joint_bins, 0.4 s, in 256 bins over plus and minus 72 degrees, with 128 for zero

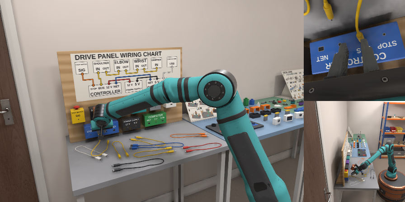R joints -51 20 91 -49 41 73, 715 624 77, 73 11 -67, -14 99 0, 22. Camera -416 562 517, 95 -20 -24, -22 -98 -4

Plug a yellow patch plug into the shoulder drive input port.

128 129 132 122 134 144 52
